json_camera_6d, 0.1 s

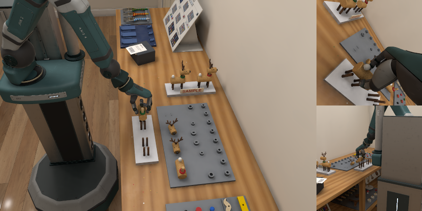R -66 23 1088, 1 85 53, 99 -8 12, 18, tips 16 23 124, 16 66 125, 7 45 63. Base. Camera 1707, 2 -71 -71
{"arm": {"position": [-0.066, 0.023, 1.088], "rotation": [-0.145, -0.522, 0.840, 0.989, -0.083, 0.119], "gripper": 0.018, "thumb": [0.016, 0.023, 0.124], "index": [0.016, 0.066, 0.125], "middle": [0.007, 0.045, 0.063]}, "base": [0.000, 0.000, 0.000]}

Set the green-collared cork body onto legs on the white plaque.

{"arm": {"position": [-0.066, 0.024, 1.088], "rotation": [-0.148, -0.521, 0.841, 0.989, -0.084, 0.122], "gripper": 0.002, "thumb": [0.017, 0.036, 0.122], "index": [0.017, 0.054, 0.122], "middle": [0.007, 0.045, 0.063]}, "base": [0.000, 0.000, 0.000]}
